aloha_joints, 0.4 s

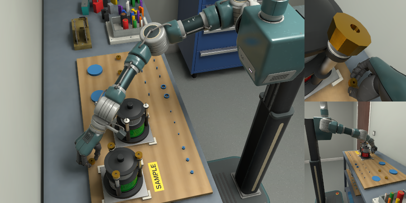R joints 75 6 -101 52 66 -37 31, 694 93 36, 1 -1 -100, 87 49 0, 20, tips 15 29 124, 24 64 126, 6 64 125, -10 40 66, -21 39 60. Torso joints 788. Base. Camera 627 813 1088, -15 -67 -73, -97 22 0
[1.315, 0.099, -1.771, 0.900, 1.158, -0.648, 0.538, 0.21, 0.015, 0.029, 0.124, 0.024, 0.064, 0.126, 0.006, 0.064, 0.125, -0.010, 0.040, 0.066, -0.021, 0.039, 0.060, 0.788, 0.000, 0.000, 0.000]

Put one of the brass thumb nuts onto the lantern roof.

[1.328, 0.109, -1.767, 0.923, 1.155, -0.663, 0.548, 0.03, 0.016, 0.042, 0.120, 0.023, 0.059, 0.124, 0.006, 0.058, 0.123, -0.010, 0.040, 0.061, -0.020, 0.039, 0.055, 0.788, 0.000, 0.000, 0.000]
